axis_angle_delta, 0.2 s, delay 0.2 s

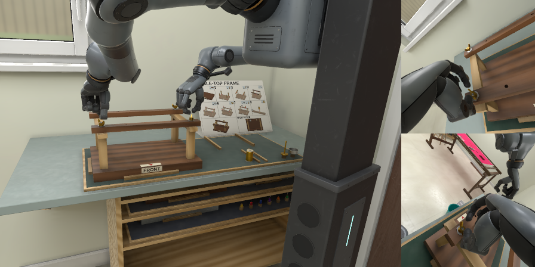R 369 117 209, 0 3 -100, -15 99 3, 7, tips 17 30 108, 25 63 109, 6 44 75, -13 40 67. L 438 408 209, 3 -1 -100, -100 -4 -3, 7, tips 18 -30 107, 25 -63 109, 6 -44 75, -13 -40 67. Base. Camera -418 670 432, 76 -58 -29, -60 -80 4

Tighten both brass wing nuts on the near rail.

right position: -0.2 0.3 0.0; rotation: -0.01 0.01 1.00 48.6; gripper: 0.6; thumb: 0.0 0.0 0.0; index: 0.0 0.0 0.0; middle: 0.0 0.0 0.0; ring: 0.0 0.0 -0.1
left position: -0.2 -0.1 0.0; rotation: 0.02 0.01 1.00 48.7; gripper: 0.7; thumb: 0.0 -0.1 0.0; index: 0.0 0.0 0.0; middle: 0.0 0.0 0.0; ring: 0.0 0.0 -0.1
base: 0.0 0.0 0.0
